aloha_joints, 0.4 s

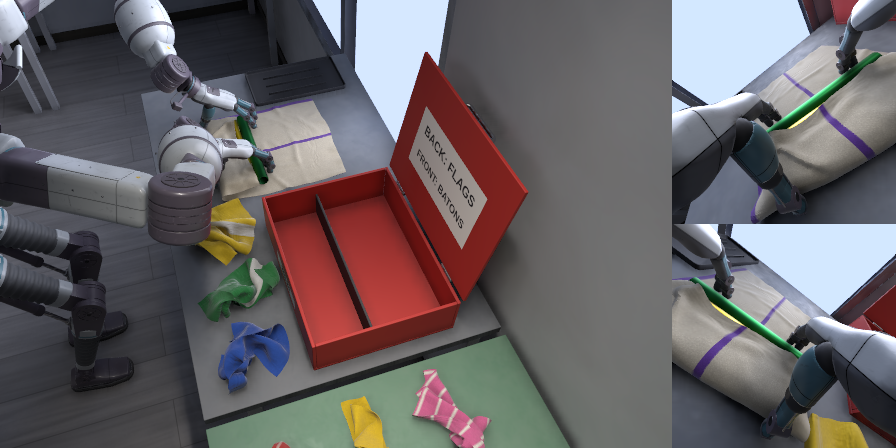R joints 121 38 -119 124 31 -68 102, 642 -44 22, 6 1 -100, 99 10 6, 119, tips 21 -22 147, 30 138 149, 6 138 150. L joints 124 52 -124 126 28 -60 94, 645 164 21, 6 0 -100, -99 9 -6, 119, tips 21 23 147, 30 -138 149, 6 -138 150. Torso joints 410. Base. Camera 527 -1238 1254, 20 59 -78, 95 -32 0
[2.167, 0.907, -2.162, 2.201, 0.482, -1.040, 1.648, 1.00, 0.021, 0.023, 0.147, 0.030, -0.138, 0.149, 0.006, -0.138, 0.150, 2.111, 0.655, -2.078, 2.162, 0.535, -1.188, 1.772, 1.00, 0.021, -0.022, 0.147, 0.030, 0.138, 0.149, 0.006, 0.138, 0.150, 0.410, 0.000, 0.000, 0.000]

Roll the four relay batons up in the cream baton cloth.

[2.167, 0.907, -2.159, 2.201, 0.479, -1.041, 1.648, 1.00, 0.021, 0.016, 0.150, 0.030, -0.133, 0.152, 0.006, -0.134, 0.152, 2.113, 0.655, -2.076, 2.160, 0.539, -1.187, 1.769, 1.00, 0.021, -0.017, 0.150, 0.030, 0.134, 0.152, 0.006, 0.135, 0.152, 0.410, 0.000, 0.000, 0.000]
